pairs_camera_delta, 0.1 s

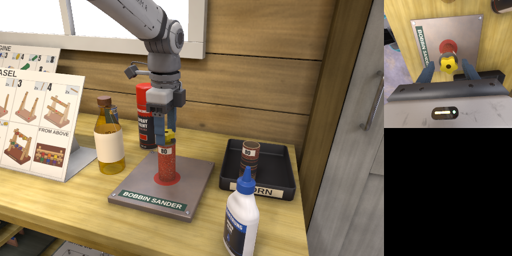R -63 13 619, -2 91 41, 28 -39 88, 65. Camera 418, 2 -91 -41

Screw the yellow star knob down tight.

position x=-1 y=+0 z=+0 rotation rx=+0.0 ry=+0.2 rz=+0.1 grip=+7
